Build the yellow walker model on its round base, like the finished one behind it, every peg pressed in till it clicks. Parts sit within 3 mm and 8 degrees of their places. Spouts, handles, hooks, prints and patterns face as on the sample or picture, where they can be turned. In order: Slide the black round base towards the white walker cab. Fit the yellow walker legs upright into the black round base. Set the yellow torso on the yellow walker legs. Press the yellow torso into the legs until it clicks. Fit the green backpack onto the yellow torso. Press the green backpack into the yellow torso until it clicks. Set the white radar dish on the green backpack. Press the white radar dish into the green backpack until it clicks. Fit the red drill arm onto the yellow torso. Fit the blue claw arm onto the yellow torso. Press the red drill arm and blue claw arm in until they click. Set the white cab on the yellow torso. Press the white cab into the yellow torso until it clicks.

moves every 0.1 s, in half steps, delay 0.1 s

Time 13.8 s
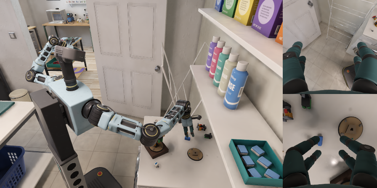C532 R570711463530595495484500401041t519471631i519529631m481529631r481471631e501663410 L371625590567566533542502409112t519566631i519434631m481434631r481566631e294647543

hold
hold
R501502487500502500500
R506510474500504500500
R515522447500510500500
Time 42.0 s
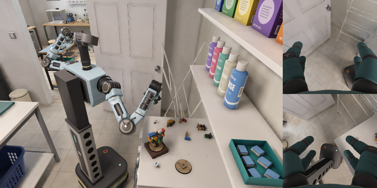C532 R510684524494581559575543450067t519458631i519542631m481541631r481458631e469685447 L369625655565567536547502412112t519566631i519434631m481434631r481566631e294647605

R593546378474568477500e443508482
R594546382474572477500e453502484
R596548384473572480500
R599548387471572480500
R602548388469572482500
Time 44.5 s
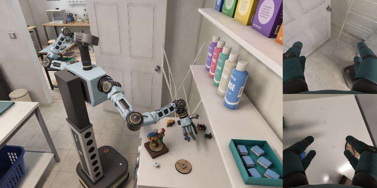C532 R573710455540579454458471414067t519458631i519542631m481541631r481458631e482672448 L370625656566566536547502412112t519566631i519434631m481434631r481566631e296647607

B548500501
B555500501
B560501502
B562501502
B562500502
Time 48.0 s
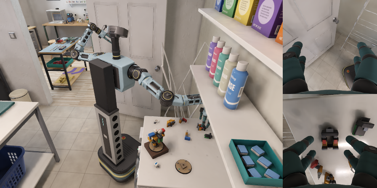C532 R606723500492600501486500401067t519458631i519542631m481541631r481458631e534669499 L413625703565567537548502412112t519566631i519434631m481434631r481566631e339647652

hold
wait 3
R497498503
hold
hold
hold
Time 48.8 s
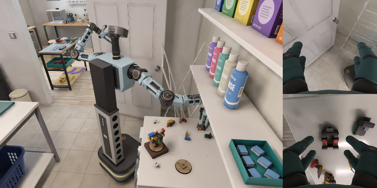C532 R606723500492600501487500401067t519458631i519542631m481541631r481458631e534669500 L413625703565567537548502412112t519566631i519434631m481434631r481566631e339647652

hold
R498510500
R496520501
R496536501
R496546499
R494550499
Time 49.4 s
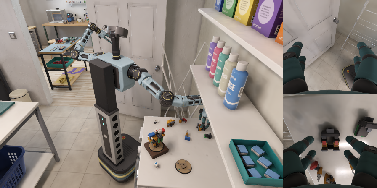C532 R606726501492600501487500401067t519458631i519542631m481541631r481458631e534670500 L413625703565567537548502412112t519566631i519434631m481434631r481566631e339647652

R496546499
R496536501500500500500
R496528501
hold
hold
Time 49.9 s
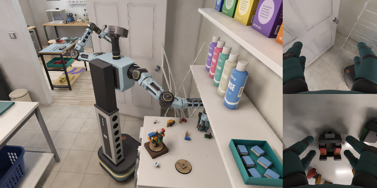C532 R605734501491600501487500401067t519458631i519542631m481541631r481458631e534672501 L413625703565567537548502412112t519566631i519434631m481434631r481566631e339647652

hold
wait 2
Rt500505500i500495500m500495500r500504500
hold
hold
Rt500505500i500495500m500495500r500504500
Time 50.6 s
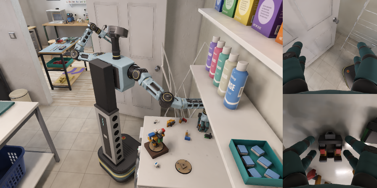C532 R605735501491600501487500401061t519462631i519539631m481539631r481460632e533673501 L413625703565567537548502412112t519566631i519434631m481434631r481566631e339647652

Rt500505500i500495500m500495500r500505500
Rt500505500i500495500m500495500
Rt500505500i500495500m500495500r500505500
Rt500505500i500495500m500495500r500505500
Rt500505500i500495500m500495500r500505500
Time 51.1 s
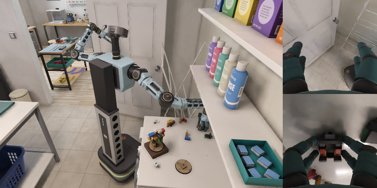C532 R605735501491600501487500401048t519468631i519533631m481533631r481466632e533673501 L413625703565567537548502412112t519566631i519434631m481434631r481566631e339647652

Rt500500499i500499500m500499500r500505500
Rt500508498i500487497m500488497r500512497
Rt500523492i500465487m500465487r500534488
Rt500536484i500449471m500449471r500549472
Rt500538482i500447466m500447466r500552468
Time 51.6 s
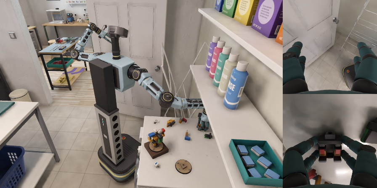C532 R605735501491600501487500401043t519471631i519530631m481530631r481470631e533673501 L413625703565567537548502412112t519566631i519434631m481434631r481566631e339647652

hold
Rt500536483
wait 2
R500492498
R498484498
R497468495501498494500
R491454490499498486500
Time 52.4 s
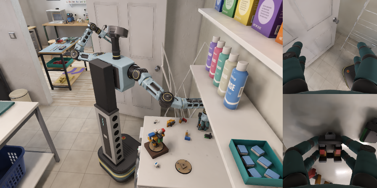C532 R605734500492600501487500401041t519473630i519529631m481529631r481471631e533672501 L413625703565567537548502412112t519566631i519434631m481434631r481566631e339647652

R485442479498496472500
R480434466496494456500
R472428451495492442500e380546452
R470424439497492431500e363552459
R468418433498490427500
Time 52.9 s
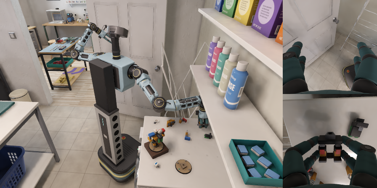C532 R603722496516599500491502400040t519473630i519529631m481529631r481471631e521677494 L413625703565567537548502412112t519566631i519434631m481434631r481566631e339647652

R469412429497488425500
R475402428499486424500
R481396426500486426500
R488396431501486432500
R496402437501488440500
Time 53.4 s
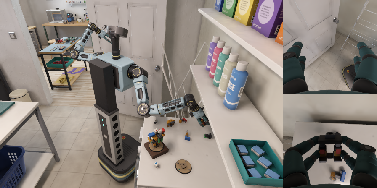C532 R599704483561579503501504400040t519473630i519529631m481529631r481471631e497687492 L412625703565567537548502412112t519566631i519434631m481434631r481566631e339647652

R499422451499490453500
R502442465501494467500
R501466479499496480500
hold
hold
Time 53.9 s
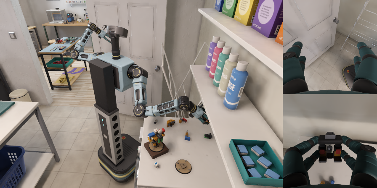C532 R599691474579561507507503400040t519473630i519529631m481529631r481471631e492691494 L412625703565566537548502412112t519566631i519434631m481434631r481566631e339647652

hold
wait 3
R502502502
R503502503
hold
hold
